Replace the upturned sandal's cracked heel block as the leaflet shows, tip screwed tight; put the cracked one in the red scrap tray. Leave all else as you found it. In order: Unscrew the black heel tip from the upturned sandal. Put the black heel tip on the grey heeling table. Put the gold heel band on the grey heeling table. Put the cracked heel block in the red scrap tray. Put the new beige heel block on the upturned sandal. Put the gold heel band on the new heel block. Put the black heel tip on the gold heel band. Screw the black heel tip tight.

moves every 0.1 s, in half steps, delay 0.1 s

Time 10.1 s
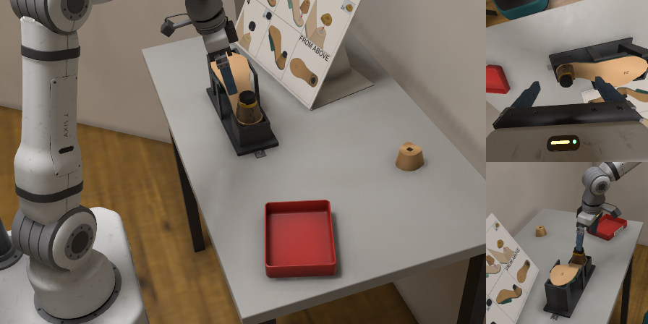C540 R480697548514599501491500600110e421606474

R552528507501554520500
R528532503499532511500
R508524501499514506500
hold
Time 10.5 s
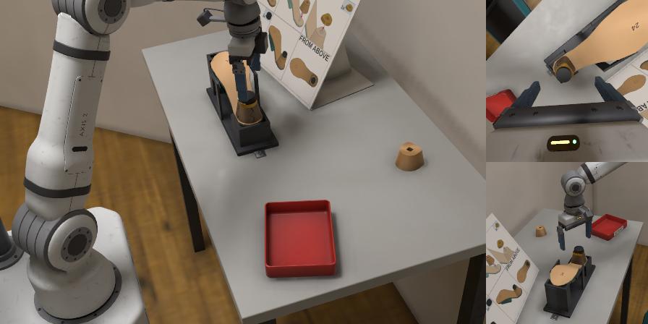C540 R489703549500600500526500596110e433612483

R500502500500502500500
hold
hold
R491514495500498500460
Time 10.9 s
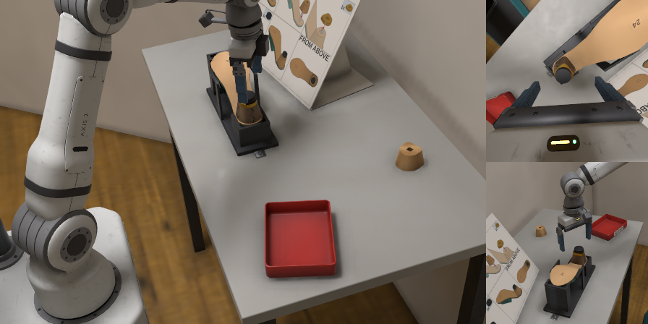C540 R489704550500600500528500596110e433612483

R484528490502498499460
R487530493502498499460
R493522498500500500460
R500514500500500500460
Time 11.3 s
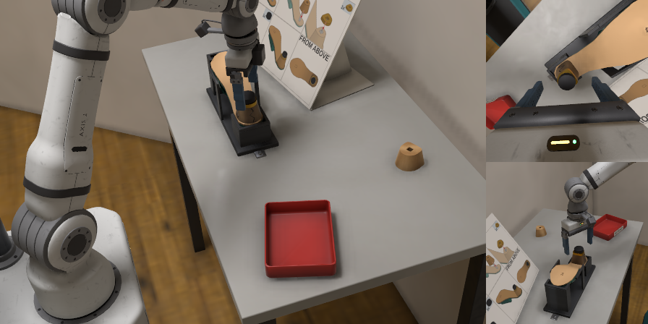C540 R487709548500600500527500596093e433612483

R502508499500500500460
R502502499500500500467
hold
R500500500
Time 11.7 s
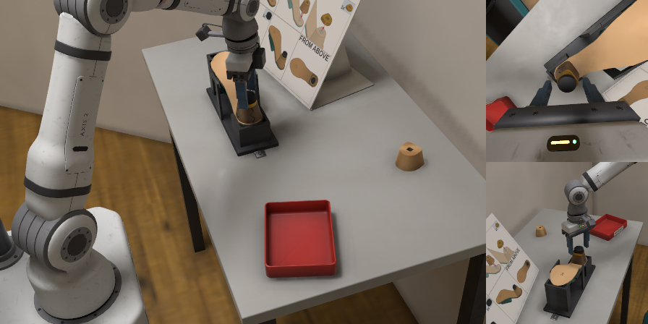C540 R487710548500600500527500596057e433612483

hold
hold
R500500500500500500460
R500500500500500500460
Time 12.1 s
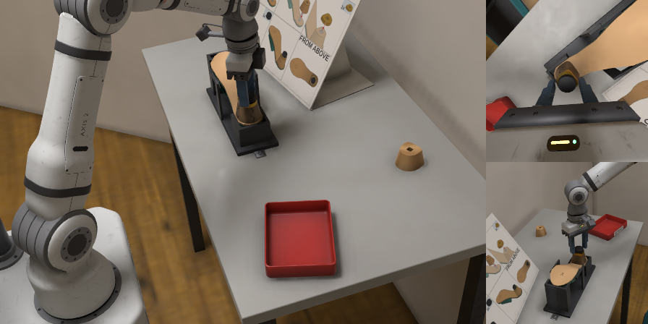C540 R487711548500600500527500596043e433612484

R500500500500500500462
hold
R500500500500492500500
R500500500500454500500
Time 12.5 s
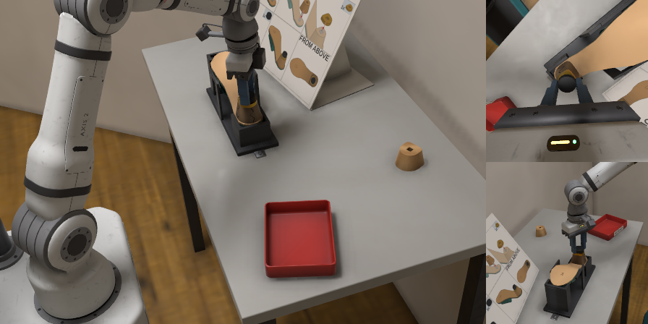C540 R487711548500600500526500596035e433612484

R500500500500412500500
R500500500500392500500
R500500500500390500500
R499500498500390500500
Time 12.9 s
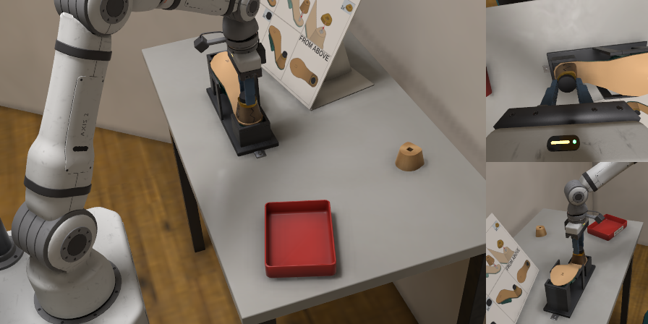C540 R487711548500600500464500593035e433613484

R499500498500390500500
R500500500500390500500
R500500500500390500500
R500500500500390500500
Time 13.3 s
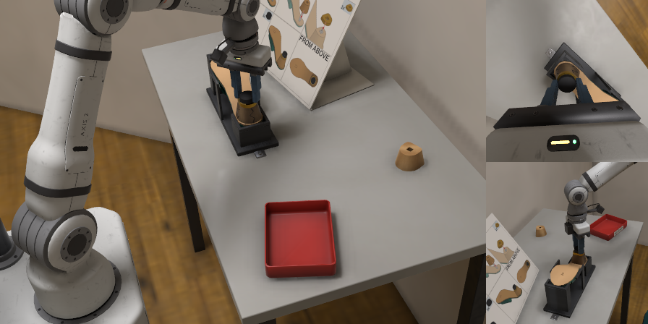C540 R487711548500600500407500538035e433613484

R500500500500390500500
R500500500500388500500
R500500500502388499500
R500500500502390499500
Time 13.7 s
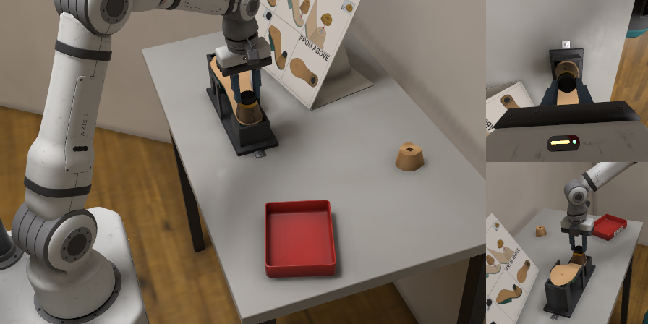C540 R487710548500600500409500458035e433613484

R500500500500390500500
R500500500500390500500
R500500500502390499500
R500500500500390500500
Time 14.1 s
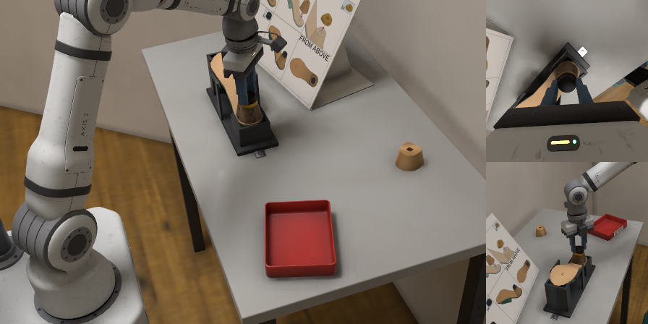C540 R487710548500600500469500405035e433613484

R500500500500390500500
R500500500502390499500
R500500500500396500500
R500500500501434502500
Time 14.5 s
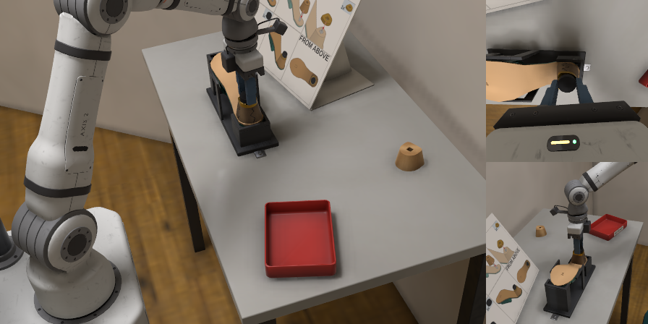C540 R487710548500600500548500412035e433612484

hold
hold
hold
R500500500500500500510
R500500500500500500508
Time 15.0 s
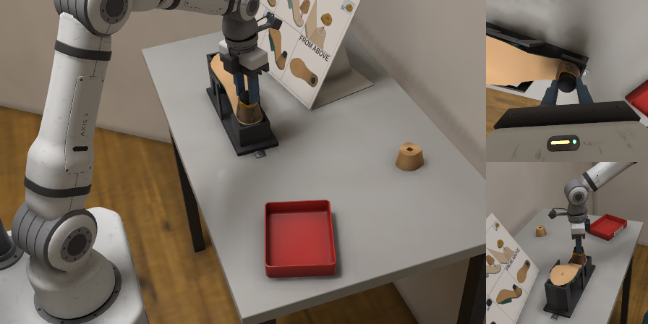C540 R487710548500600500564500423035e433612484

hold
hold
R500500500500522500500
R500500500500564500500
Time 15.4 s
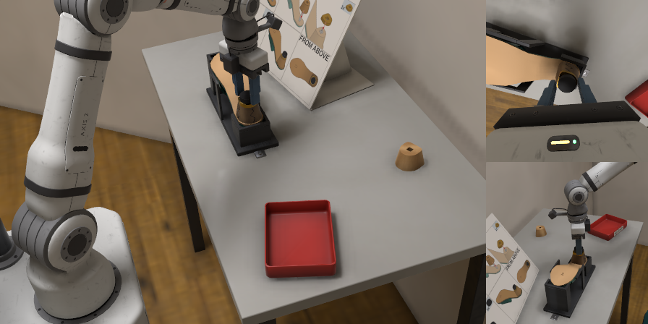C540 R487710548500600500564500423043e433613484

R498498501500594500500
R500498500500604500500
R500500500500604500500
R500500500500606500500
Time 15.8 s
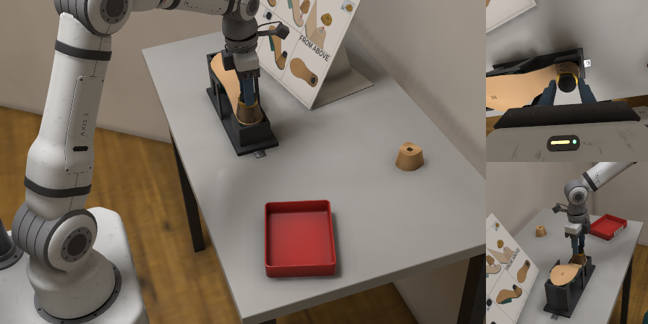C540 R487710548500600500509500400043e433613484

R500500500500606500500
R500500500500604500500
R500500500500604500500
R500500500500604500500
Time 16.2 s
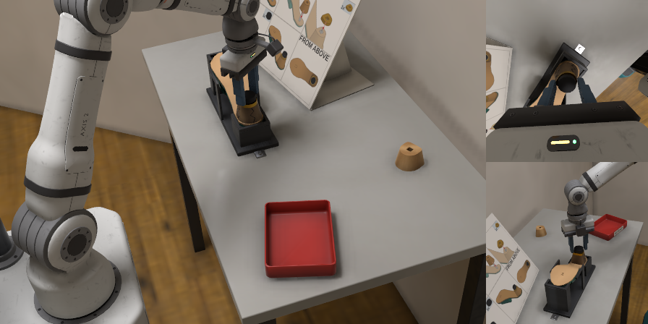C540 R487710548500600500436500423043e433612484

R500498500500604500500
R500498500500606500500
R500500500500606500500
R500500500500604500500
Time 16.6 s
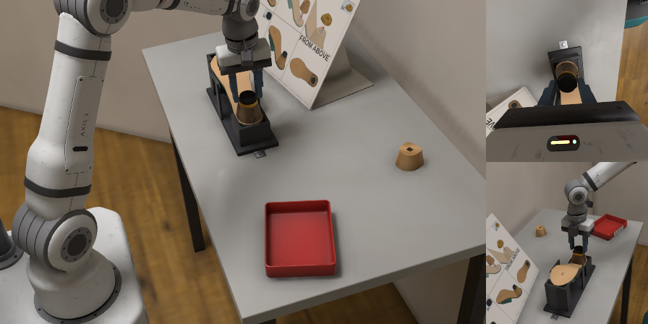C540 R487710548500600500400500490043e433612483

R500500500498604501500
R500500500500604500500
R500500500500604500500
R499498498500606500500
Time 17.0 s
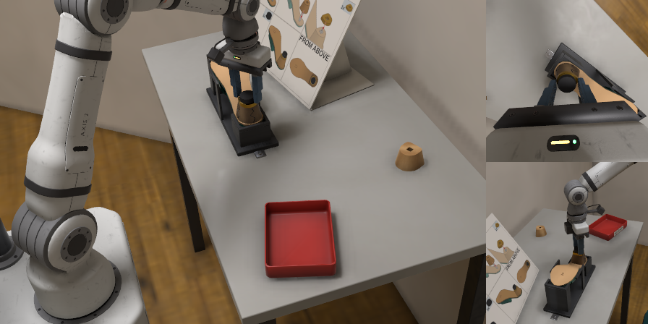C540 R487711548500600500422500563043e433613484

R500500500501606502500
R500500500500604500500
R500500500500604500500
R498500501500604500500
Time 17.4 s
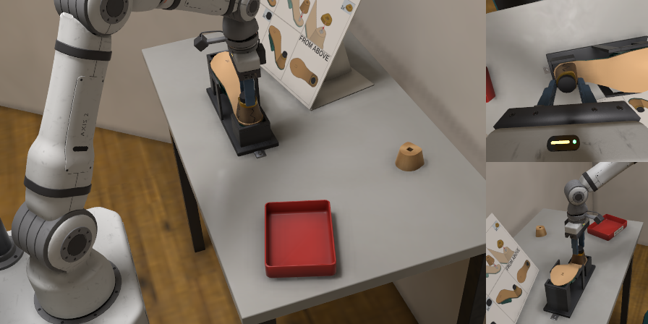C540 R487710548500600500489500599043e433613484

R499500498500604500500
R500498500500606500500
R500498500500606500500
R500500500500604500500
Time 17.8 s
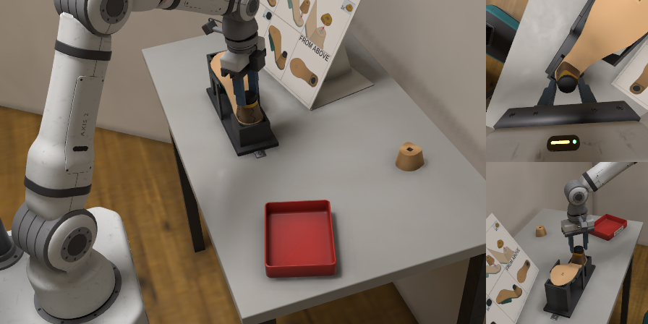C540 R487710548500600500562500578043e433613484

R500500500500604500500
R500500500500604500500
R500500500500582500500
R500500500500540500500
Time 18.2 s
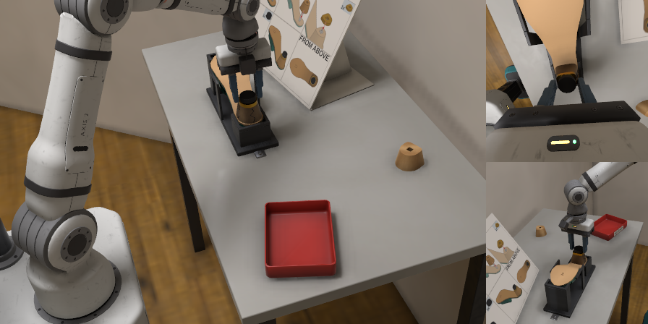C540 R487710548500600500599500512043e433613484

hold
hold
R499500498500500500460
R499500498500500500460
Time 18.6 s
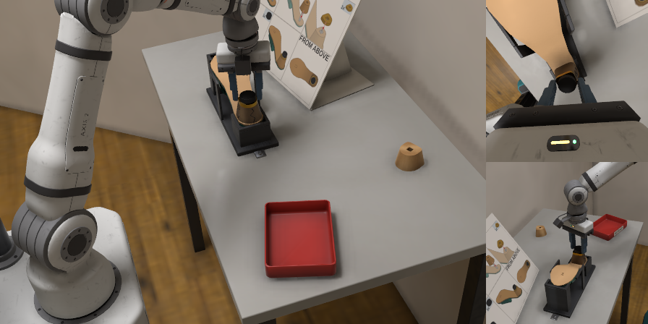C540 R487710548500600500600500494043e433613484

R500498500500500500461
hold
R500498500500492500500
R500498500500456500500
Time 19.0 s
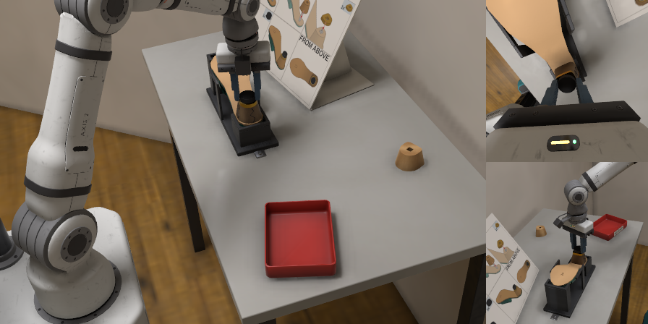C540 R487710548500600500600500494035e433613484

R500498500500418500500
R500498500500400500500
R500500500500396500500
R500500500500394500500
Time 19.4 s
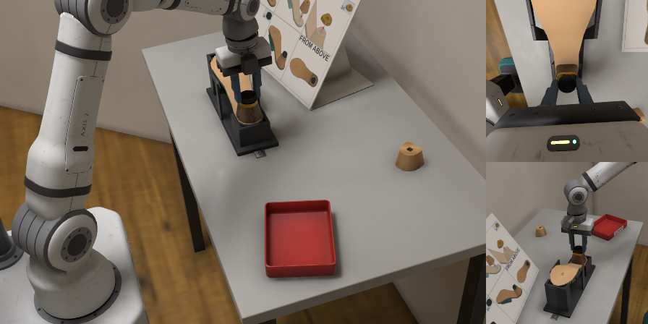C540 R487710548500600500590500543035e433613484

R500498500500394500500
R500498500500396500500
R500498500500396500500
R500498500500394500500
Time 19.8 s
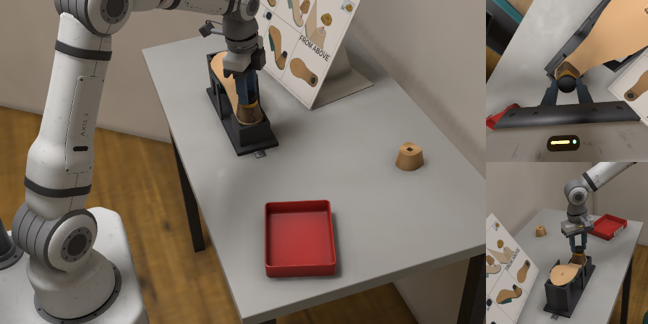C540 R487710548500600500534500594035e433613484

R500498500500394500500
R500498500500396500500
R499498498500396500500
R499498498500396500500
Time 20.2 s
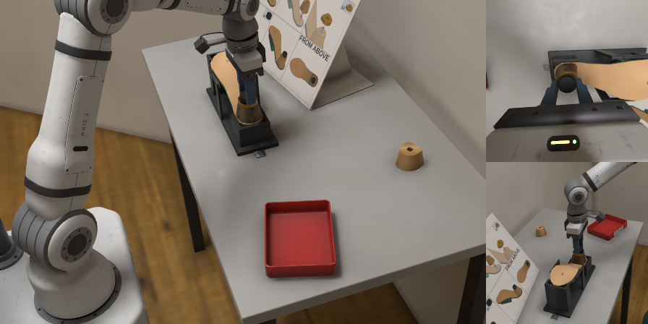C540 R487710548500600500458500591035e433613484

R500498500500394500500
R500498500500394500500
R500498500500396500500
R500498500500396500500
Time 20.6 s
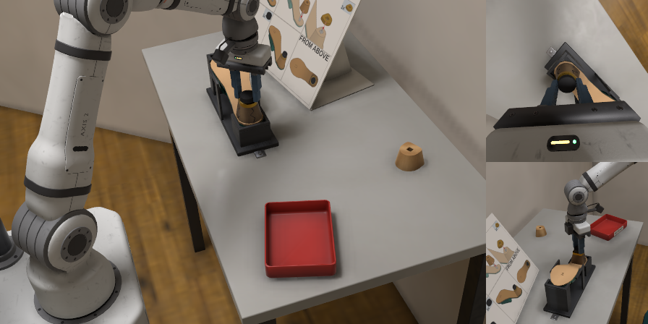C540 R487710548500600500406500534035e433612484

R500498500500394500500
R500500500500394500500
R500500500500396500500
R500498500500396500500
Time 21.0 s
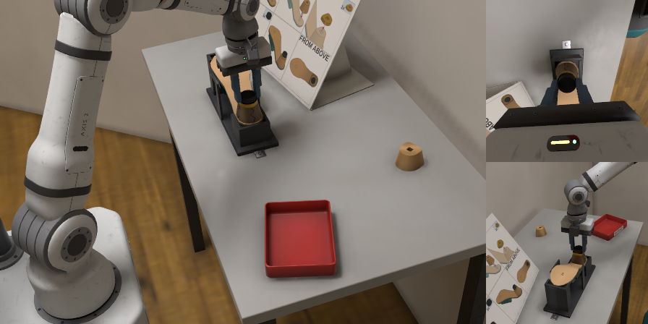C540 R487710548500600500409500458035e433612484

R500498500500396500500
R500498500500394500500
R500500500500394500500
R500500500500396500500
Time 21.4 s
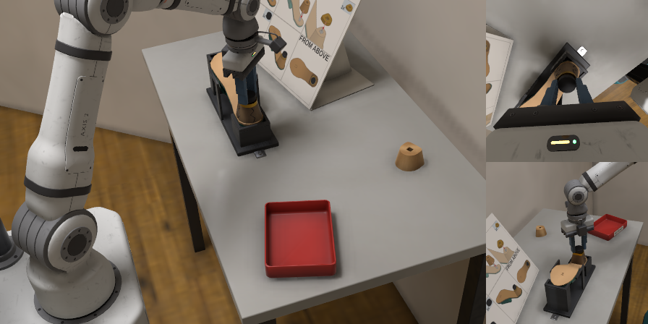C540 R487710548500600500465500406035e433613484

R500498500500396500500
R500498500500394500500
R500498500502402499500
R499500498502438499500
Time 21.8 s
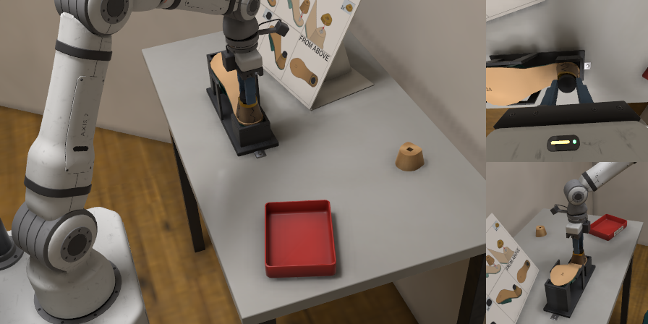C540 R487710548500600500541500409035e433613484

hold
hold
R500498500
R500498500500500500510
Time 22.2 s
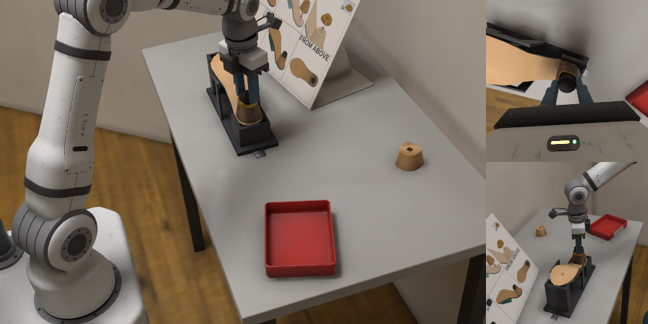C540 R487710548500600500564500423035e433612483

R500498500500500500508
hold
hold
R500500500500508500500
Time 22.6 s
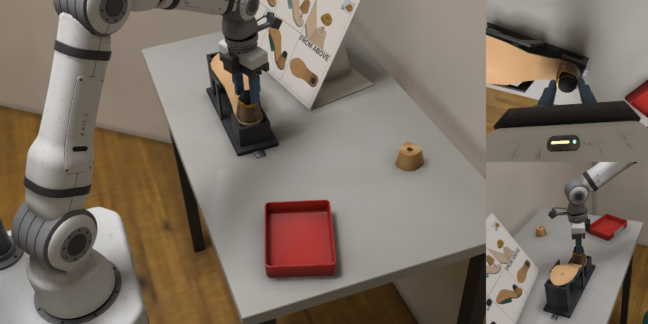C540 R487710548500600500564500423043e433612483

R500500500500544500500
R500500500500582500500
R500500500500600500500
R500500500500604500500
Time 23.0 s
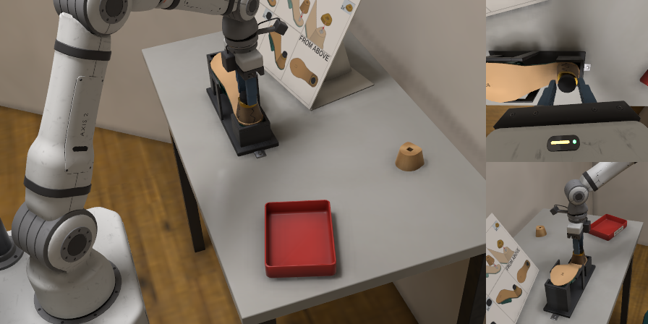C540 R487710548500600500528500404043e433612483

R500500500500604500500
R500500500500604500500
R500500500500606500500
R499500498501606502500
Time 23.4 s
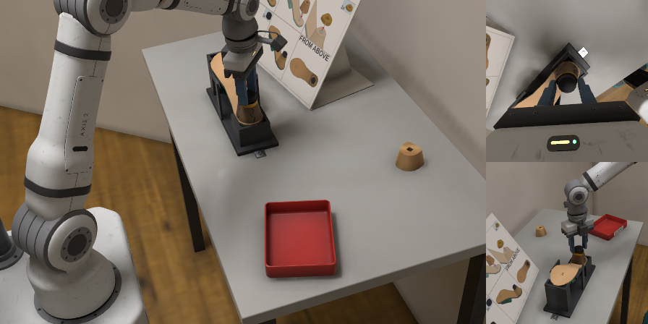C540 R487710548501600500453500412043e433612483

R499500498501604502500
R500498500498604501500
R500498500498604501500
R500500500500604500500
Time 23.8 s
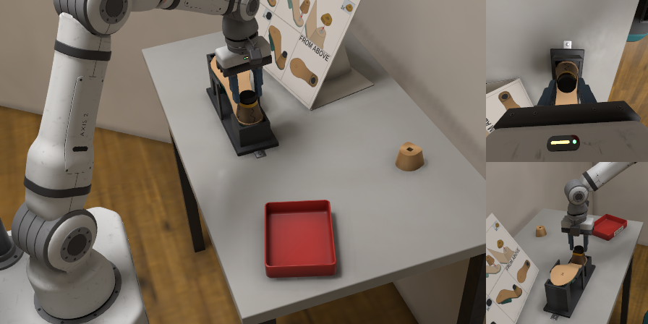C540 R487710548500600500404500471043e433612483

R500500500500606500500
R498500501500606500500
R500500500500604500500
R500498500500604500500
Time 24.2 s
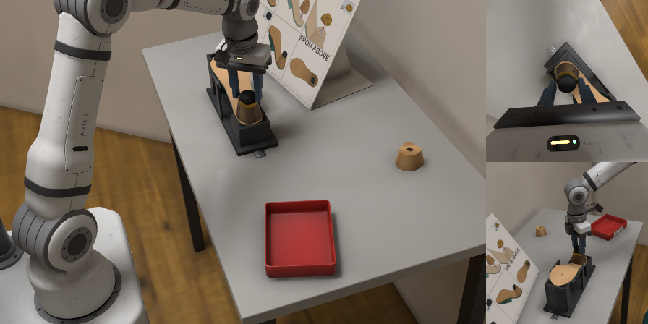C540 R487710548500600500412500547043e433612483

R500500500500604500500
R500500500500604500500
R500500500500606500500
R500498500501606502500
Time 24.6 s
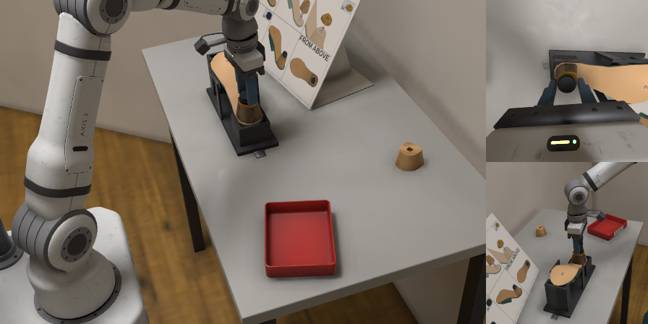C540 R487710548501600500470500595043e433612484

R500500500501604502500
R499500498500604500500
R499500498500604500500
R500500500500604500500
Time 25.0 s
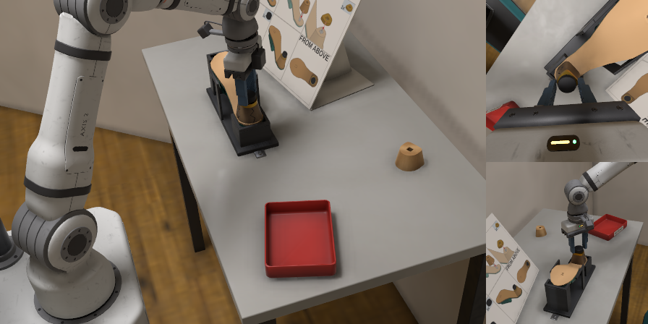C540 R487710548500600500546500589043e433612483

R500500500500606500500
R500500500500606500500
R500498500500604500500
R500498500500598500500
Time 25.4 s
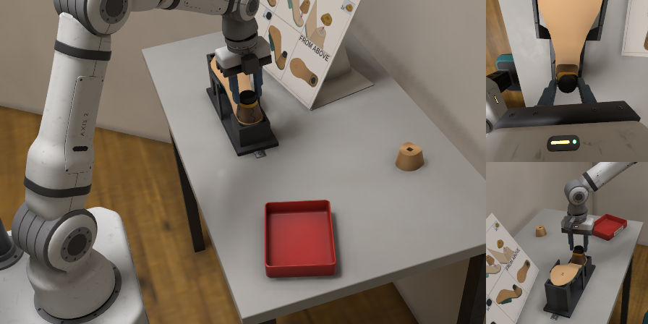C540 R487710548500600500595500531043e433612483

R500500500500562500500
hold
hold
R500500500500500500500
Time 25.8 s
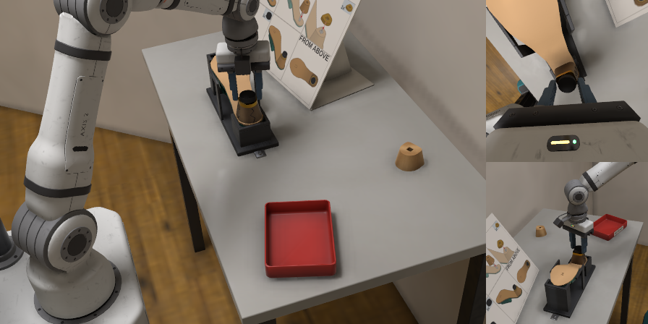C540 R487710548500600500600500494043e433612484

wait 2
R500498500500500500460
R500498500500500500460
R500500500500500500460
R500500500500500500460
hold
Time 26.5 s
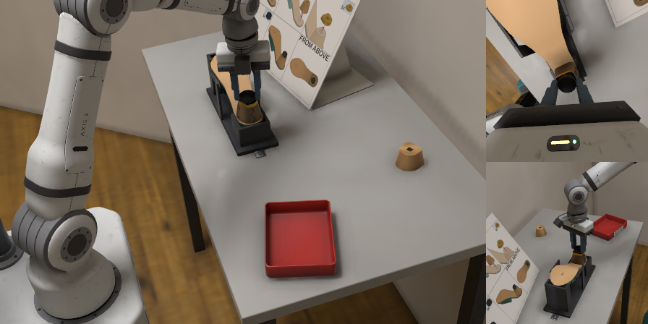C540 R487710548500600500600500494035e433612484

hold
R500500500500492500500
R500500500500456500500
R500500500500418500500
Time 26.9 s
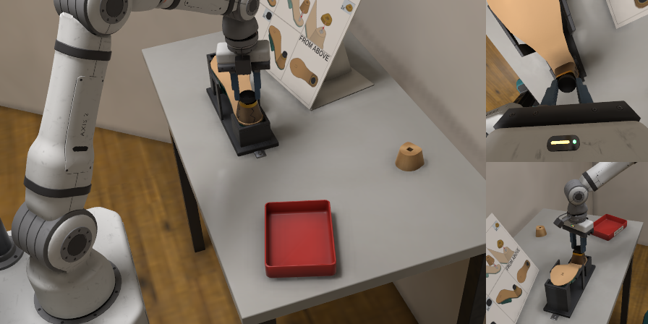C540 R487710548500600500600500500034e433612484

R500500500500398500500
R500500500500396500500
R500500500500396500500
R500500500500394500500
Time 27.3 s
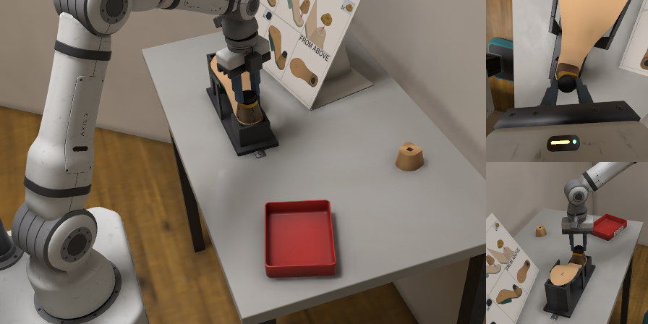C540 R487710548500600500574500567034e433612484

R500500500500394500500
R500500500500396500500
R500500500500396500500
R500500500500394500500
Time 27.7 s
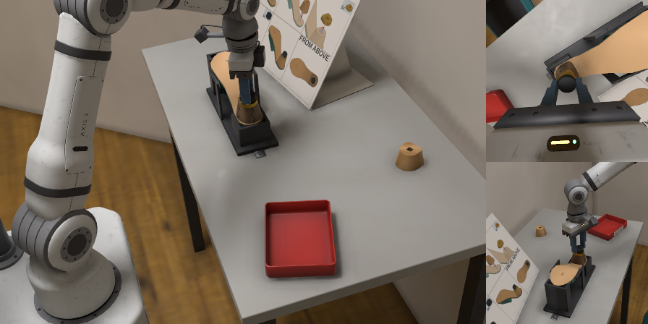C540 R487710548500600500505500600034e433612484

R500500500500394500500
R500500500500396500500
R500500500500396500500
R500500500500396500500
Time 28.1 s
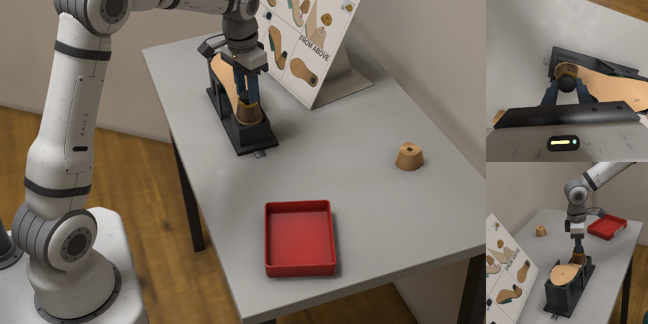C540 R487710548500600500433500575034e433612484

R500500500500394500500
R500500500500394500500
R500500500500396500500
R500500500500396500500
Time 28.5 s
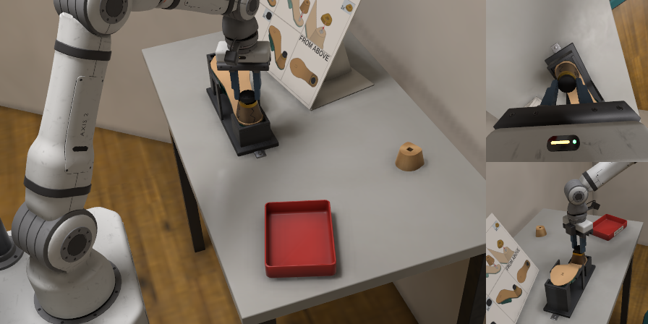C540 R487710548500600500400500506034e433612484

R500500500500394500500
R500500500500394500500
R500500500500396500500
R500500500500396500500
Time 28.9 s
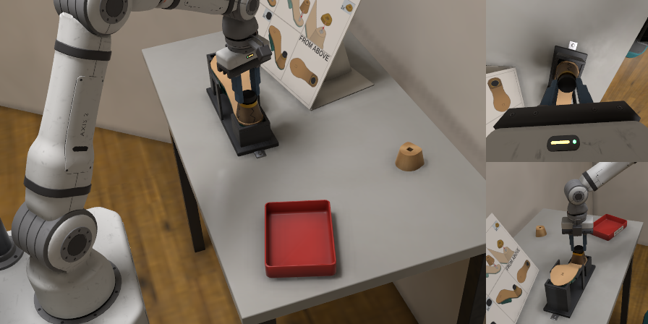C540 R487710548500600500425500434034e433612484

R500500500500394500500
R500500500500394500500
R500500500500396500500
R500500500500396500500
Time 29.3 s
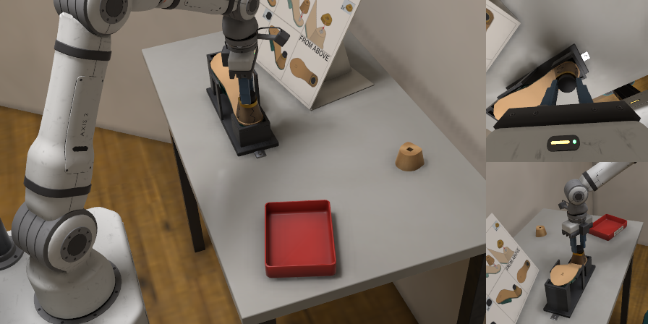C540 R487710548500600500493500400034e433612484

R500500500500396500500
R500500500500402500500
R500500500500438500500
R500500500500476500500
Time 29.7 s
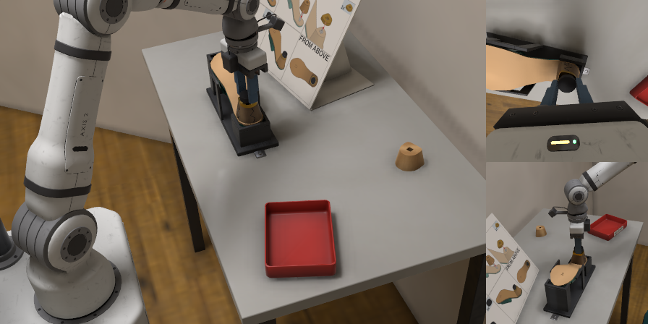C540 R487710548500600500561500421034e433612484

hold
hold
R500500500500502500510
R500500500500502500509
R500500500500500500500
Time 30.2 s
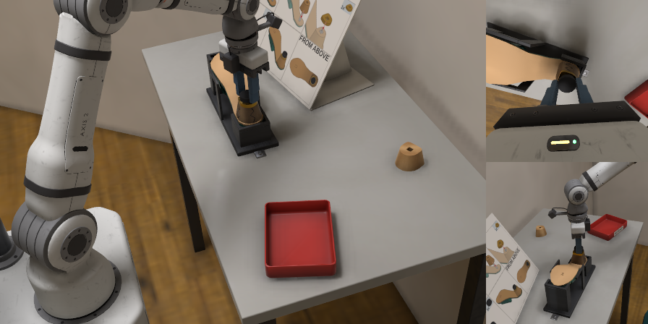C540 R487710548500600500564500423034e433612484

hold
R500500500500506500500
R500500500500544500500
R500500500500582500500
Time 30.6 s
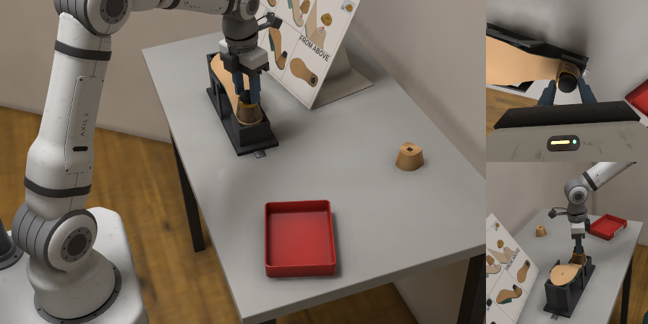C540 R487710548500600500563500422043e433612484

R499500498500600500500
R499500498500604500500
R500498500500606500500
R500498500500606500500
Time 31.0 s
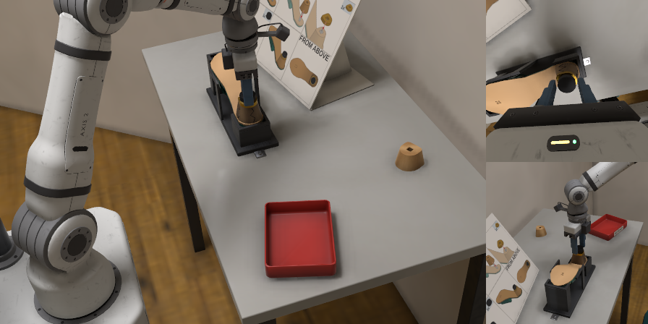C540 R487710548500600500500500400043e433612483

R500500500500604500500
R498500501500604500500
R498500501500606500500
R500500500500606500500
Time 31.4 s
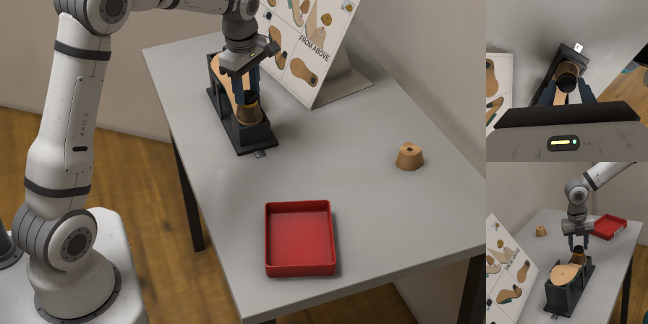C540 R487710548500600500429500429043e433612483

R500500500500604500500
R500500500500604500500
R500498500500604500500
R500498500501604502500
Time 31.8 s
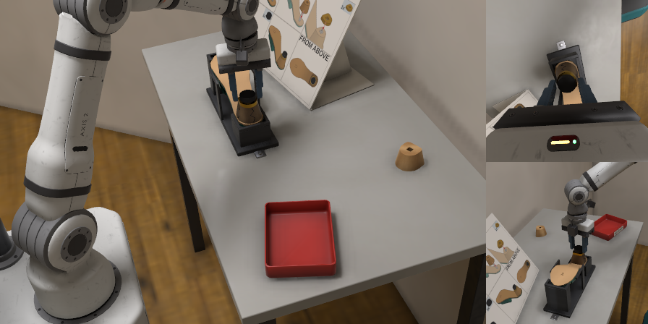C540 R487710548501600500400501500043e433612483

R500500500501604502500
R500500500498606501500
R499500498498606501500
R500500500500604500500
